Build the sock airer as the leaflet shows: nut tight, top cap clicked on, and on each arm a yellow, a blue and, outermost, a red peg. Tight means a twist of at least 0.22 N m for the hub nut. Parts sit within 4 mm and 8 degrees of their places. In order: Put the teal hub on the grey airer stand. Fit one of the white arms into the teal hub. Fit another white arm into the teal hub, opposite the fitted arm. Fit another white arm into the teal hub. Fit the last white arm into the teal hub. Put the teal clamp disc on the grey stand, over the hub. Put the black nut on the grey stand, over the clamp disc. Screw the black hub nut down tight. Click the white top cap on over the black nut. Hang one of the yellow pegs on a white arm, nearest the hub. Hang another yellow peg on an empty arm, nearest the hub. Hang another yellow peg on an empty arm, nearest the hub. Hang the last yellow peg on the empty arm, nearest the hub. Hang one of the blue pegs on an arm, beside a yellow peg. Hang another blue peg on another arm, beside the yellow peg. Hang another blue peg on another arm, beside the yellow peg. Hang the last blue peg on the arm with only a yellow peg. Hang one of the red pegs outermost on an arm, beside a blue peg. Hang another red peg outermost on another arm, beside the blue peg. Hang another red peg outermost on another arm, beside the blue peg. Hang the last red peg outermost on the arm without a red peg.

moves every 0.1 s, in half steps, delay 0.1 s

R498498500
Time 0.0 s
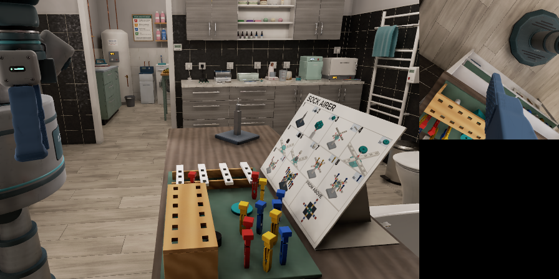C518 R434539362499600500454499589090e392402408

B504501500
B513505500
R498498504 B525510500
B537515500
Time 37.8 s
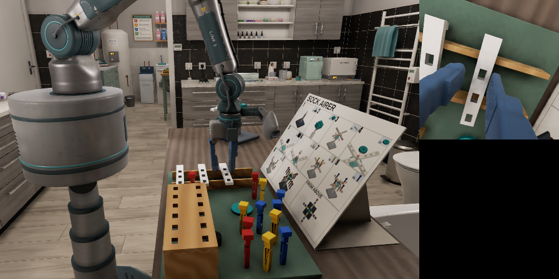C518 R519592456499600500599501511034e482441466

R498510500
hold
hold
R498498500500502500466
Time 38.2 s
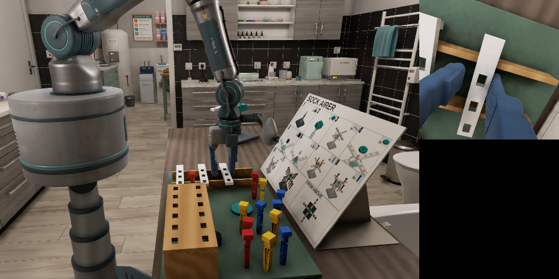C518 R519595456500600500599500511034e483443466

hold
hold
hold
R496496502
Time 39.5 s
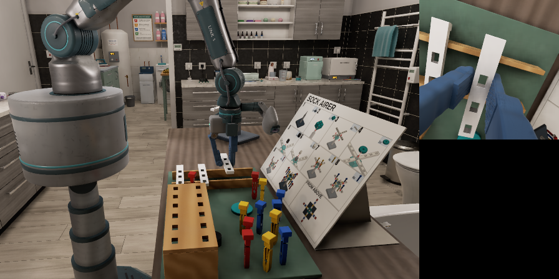C518 R519586456499600500599501510021e479436467

R498498502
hold
hold
R496496500
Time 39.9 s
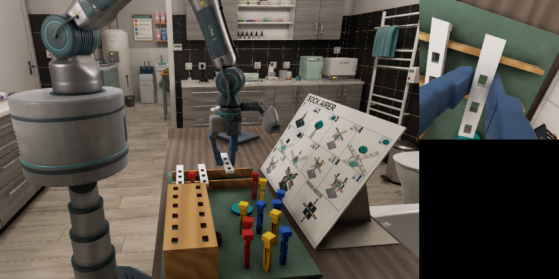C518 R519586456499600500599501510021e479436467

R496496502
hold
hold
R498496500
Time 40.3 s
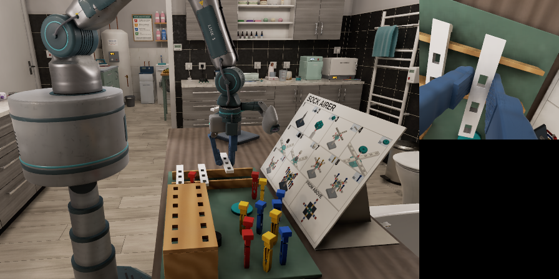C518 R519586456499600500599501510021e479436467

hold
R500492510500494500500
R505486530500484500500
R511476558500472500500
R516468585500460500500
R521460603502452500500
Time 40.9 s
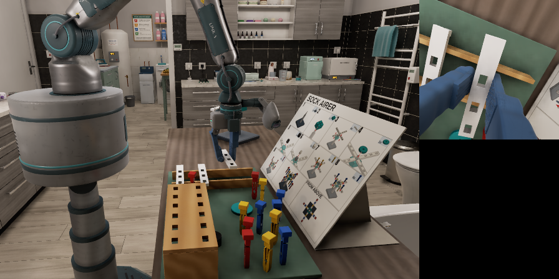C518 R521583464499600500597501525021e479433475

R523456611502446500500
R523454615502444500500
R523456617502444500500
R523456617502444500500
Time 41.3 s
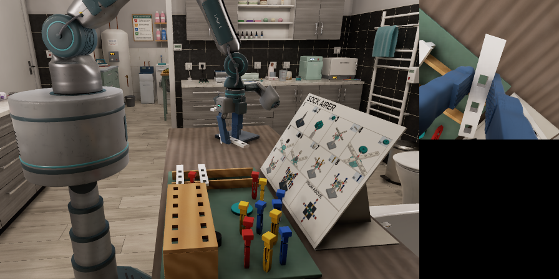C518 R526574487499600499580501560021e477428490

R523456615502444500500
R523454615504444500500
R523454615504444500500
R525456615502444500500
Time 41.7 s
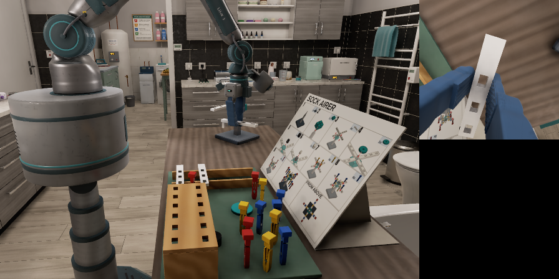C518 R532566511499600500550501587021e474425504

R525456617502444500500
R523456617502444500500
R523456615502444500500
R523456615502444500500
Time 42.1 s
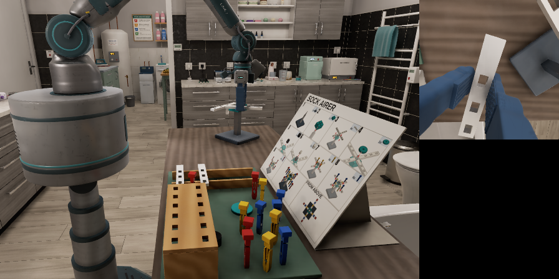C518 R537557535499600500511501599021e471426516

R523456615504444500500
R523454615504444500500
R523456613502444500500
R523462613502444500500
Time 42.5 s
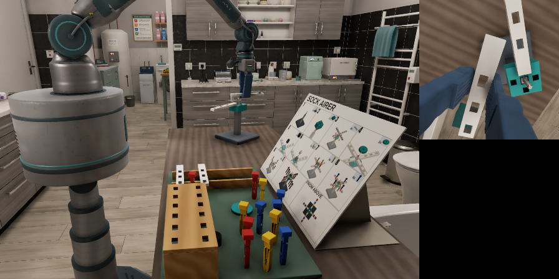C518 R542548559499600500470499595021e471431527

R523474609502446500500
R520498593502454498500
R515532565502466498500
R510552538502480498500
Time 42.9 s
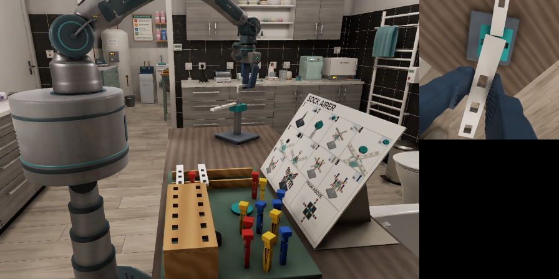C518 R547545580499600500438499578021e473443537

R505552514
R502534500500498498500
hold
R498500496
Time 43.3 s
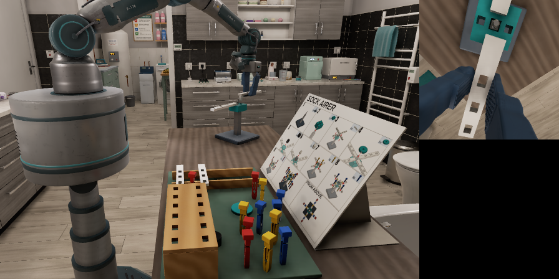C518 R549555583499600500433500574021e475448539

R498498498
hold
R498498498
hold
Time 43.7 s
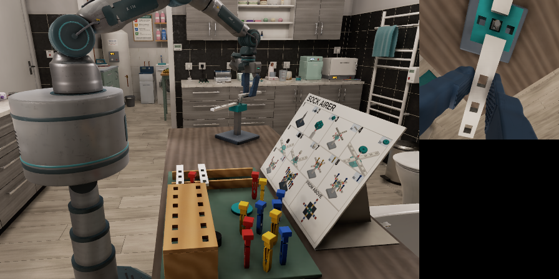C518 R549555583499600500433500574021e475448539

R498496494
hold
hold
hold
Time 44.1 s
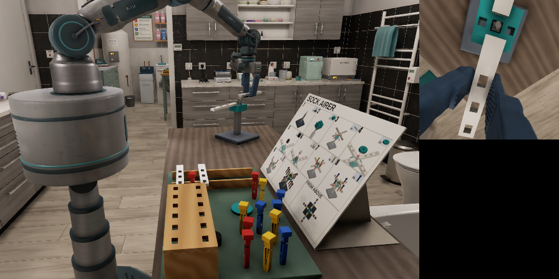C518 R549555583499600500433500574021e475448539

R498508498
R500518500
R500528500
R500528498
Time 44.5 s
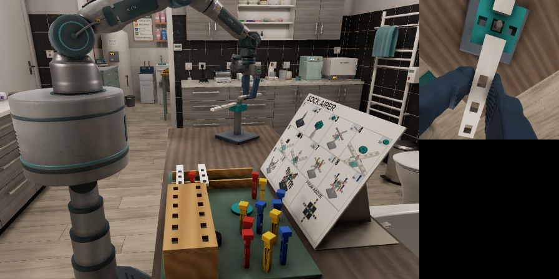C518 R549559583499600500433500574021e476451539

R496526498
R496520498
R498510498
hold
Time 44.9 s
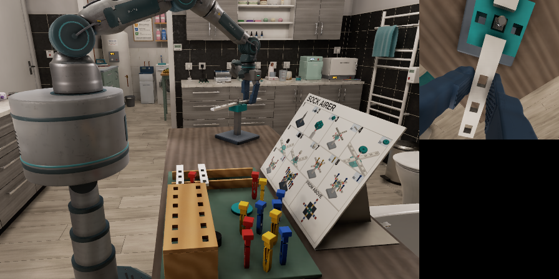C518 R549563583499600500433500574021e477453540

hold
R498500498500500498514
R498500498500500498508
hold
hold
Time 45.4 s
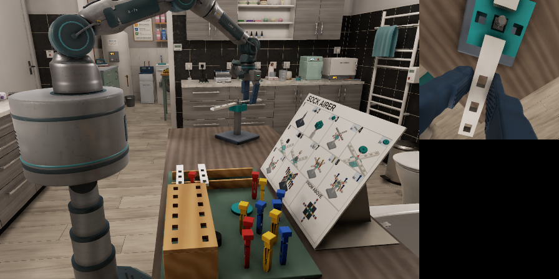C518 R549564583500600499433500574035e477453540

hold
hold
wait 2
R498486498
R496468500
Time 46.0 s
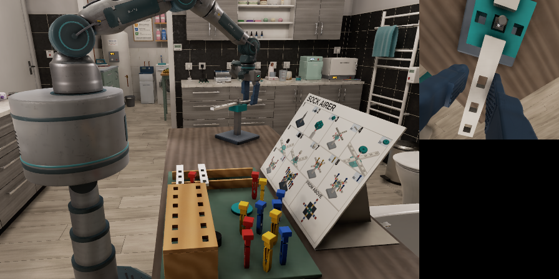C518 R549564583500600500433500574029e477452540

R496450500
R494442496500502500500
R489446474500512502500
R479456443502526502500
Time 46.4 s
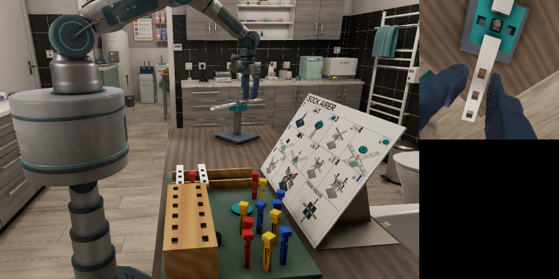C518 R548554583500600500434500575029e474445538

R468470413504540502500
R461482394504550502500
R457494384504556502505
R457502380504558502500
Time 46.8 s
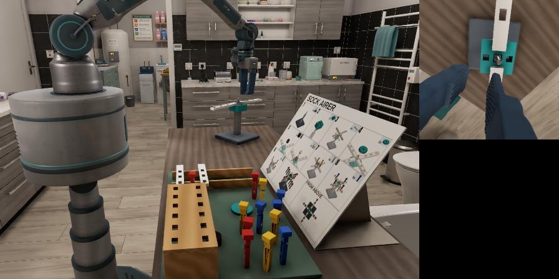C518 R542549564499600503460497592029e470429526

R457508382502558504500
R457514382502556504500
R457520384502556504500
R457524384502556506500
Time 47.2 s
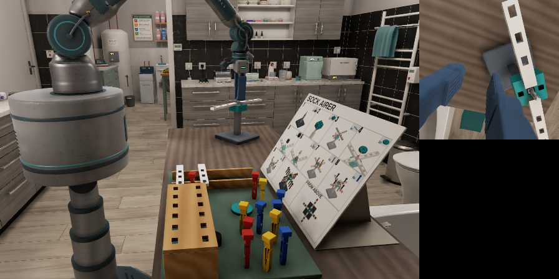C518 R533552540499600506501494600034e467421513

R457530386502554506500
R459534388502554506500
R457540390502552506500
R457544392502552506500
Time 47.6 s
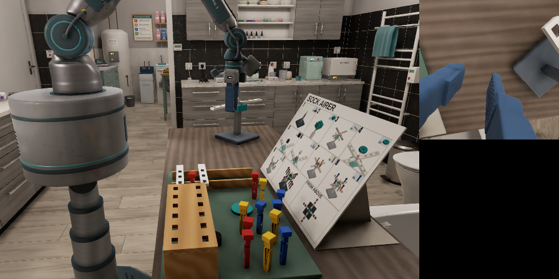C518 R525558516498600510540492591034e468419500

R457546392502552506500
R459544392500552506500
R459544390500552506500
R457546392500552508500
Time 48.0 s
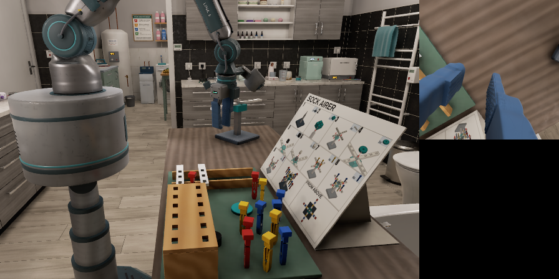C518 R517568493498599513572492569034e471422485

R457546392502552508500
R459544392502552508500
R459544396500550508500
R462542402500548508500
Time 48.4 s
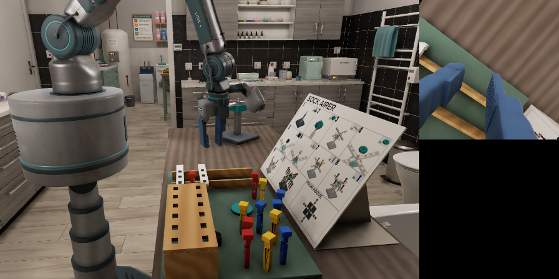C518 R508578471498599516593496538034e473428468

R466534417500540506500
R475524439500528506500
R484514465498516504500
R493504486
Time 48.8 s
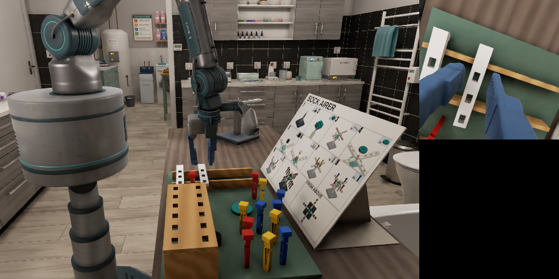C518 R503585455497598518599501512034e473433457

hold
hold
hold
hold
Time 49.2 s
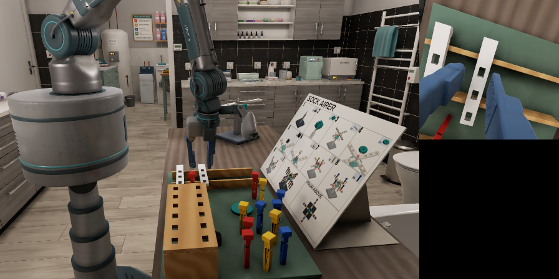C518 R502586454497598517599501511034e473433457

R498498502
R498498504
hold
hold
hold
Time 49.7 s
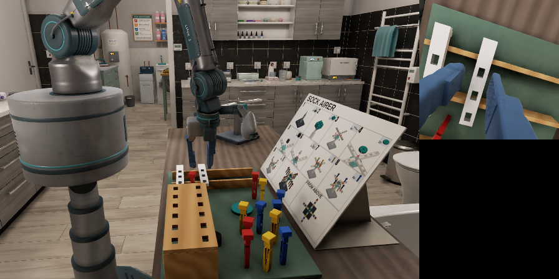C518 R502586454497598517599501511034e473433457

R494514502500502498500
R492530502
R494538502
R498532500
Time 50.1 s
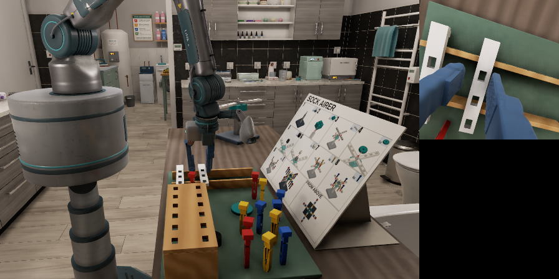C518 R502591455498598517599500510034e475437456

R498522500
R496510500
R496504502
hold
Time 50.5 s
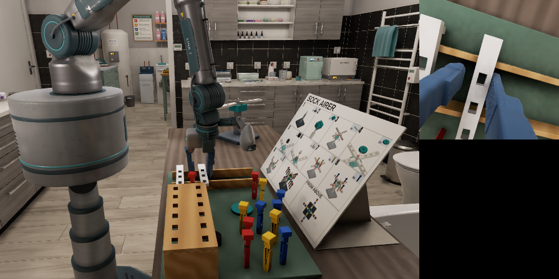C518 R502595455498598517599500510034e477440455

hold
R498496500500500500466
hold
hold
hold
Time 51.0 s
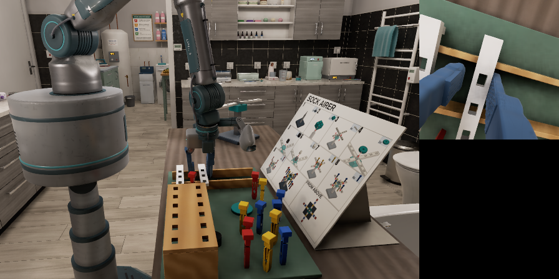C518 R502595455498598517599500510023e477440455

hold
hold
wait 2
R498494500
R498480500
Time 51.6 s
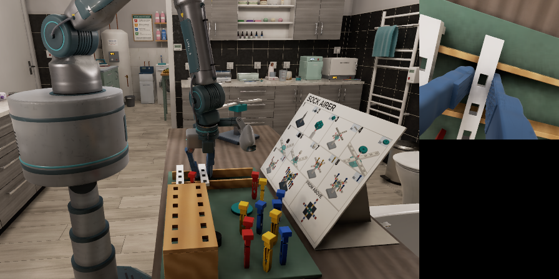C518 R502594455498598517599500510021e477440455

R498466502
R496456502
R496458502
R498472500
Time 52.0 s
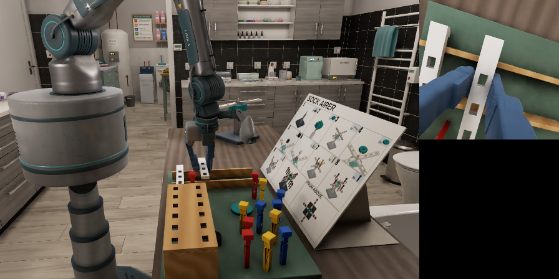C518 R502587455498599517599500510021e473434457

hold
hold
hold
R505488518500496498500
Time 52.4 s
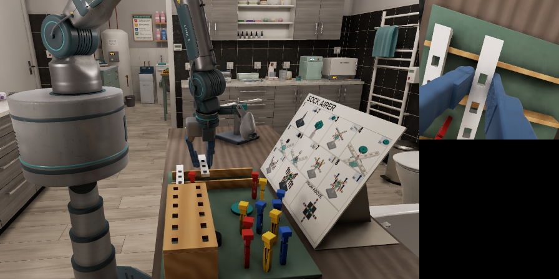C518 R502586455498598517599500510021e473433457

R514478537500494498500
R527466563498490500500
R534460583500486500500
R540452594500484500500
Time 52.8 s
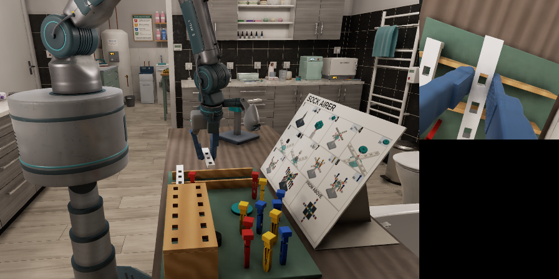C518 R507580466497599516598500517021e474429467

R544450598500482498500
R545448600500482498500
R545448602502484500500
R545448600502484500500
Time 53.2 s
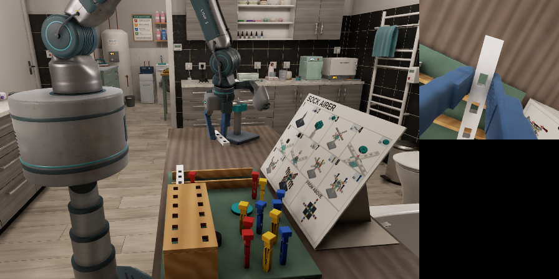C518 R517570487495599515596500529021e473423482

R547450600502482500500
R547452602500482498500
R547454604500484498500
R547460604500482500500
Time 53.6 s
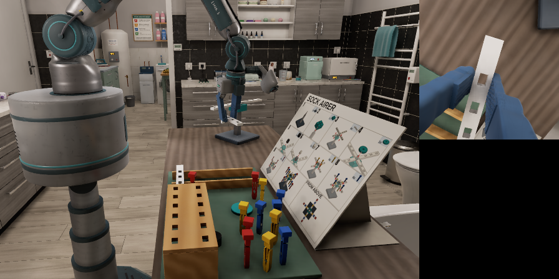C518 R527561508494599513591500541021e472422495

R547466606502482500500
R549472608502482500500
R549476608502482498500
R549482608500480498500
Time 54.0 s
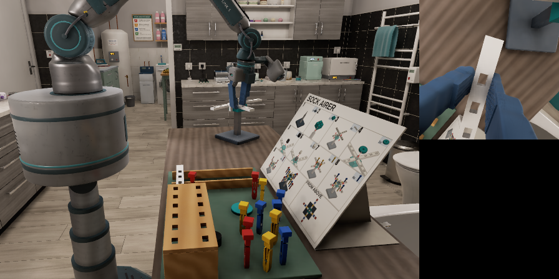C518 R538555530491599512585501553021e474427507

R547488606500480498500
R547492602502482500500
R542496592502484500500
R531498571502488498500
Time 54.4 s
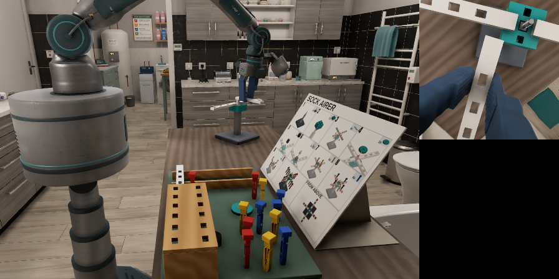C518 R548554551489599510577502564021e478437519

R520498547502492498500
R509496522
R502498506
hold
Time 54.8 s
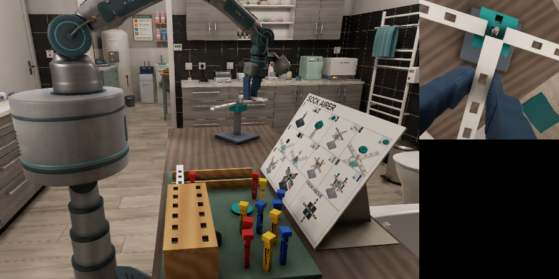C518 R551554558490599511575501567021e480441522

hold
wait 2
R496506500
R496518500
R496528500
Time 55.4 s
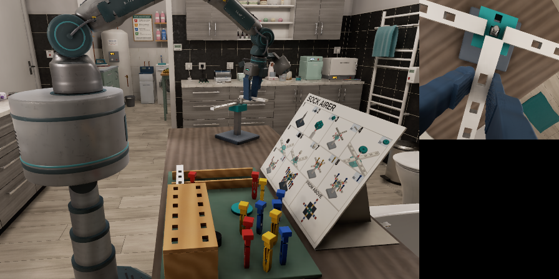C518 R550555558490599511575501567021e480442522

R498530498
R498526498
R496520498
R496512500
